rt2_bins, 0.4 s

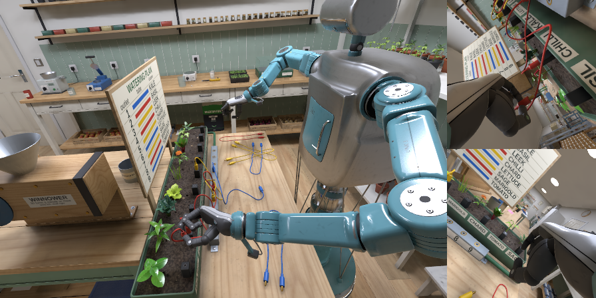R 444 -331 176, 36 0 -93, 93 0 36, 12, tips 17 28 106, 18 66 108, 6 44 74. L 607 386 193, 90 40 -16, -42 90 -12, 0, tips 17 -36 105, 19 -57 108, 7 -45 63. Base. Camera 479 717 652, 1 -84 -54, -100 3 -7

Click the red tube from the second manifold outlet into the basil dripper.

0 128 128 128 128 128 128 222 128 128 128 128 128 128 128 128 128 131 151 100 133 115 128 255 128 128 128 128 128 128 128 128 128 128 128 128
